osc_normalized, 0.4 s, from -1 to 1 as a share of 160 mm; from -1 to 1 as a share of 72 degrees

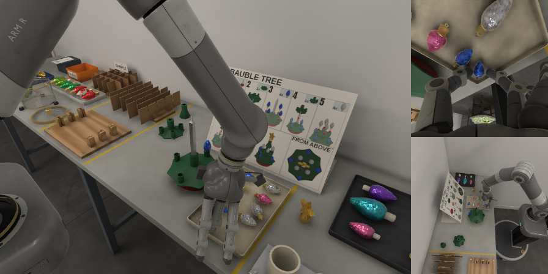R 449 -151 29, -20 19 -96, -69 -72 0, 29, tips 0 -27 176, 30 124 157, 0 25 178, -30 121 160. Base. Camera 127 -452 571, 60 57 -56, 68 -73 -2

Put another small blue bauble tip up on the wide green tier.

[0.000, 0.000, 0.000, 0.000, 0.000, 0.000, 0.68, 0.000, 0.024, 0.000, 0.000, 0.000, 0.000, 0.000, -0.025, -0.001, 0.000, -0.006, 0.006, 0.000, 0.000, 0.000]
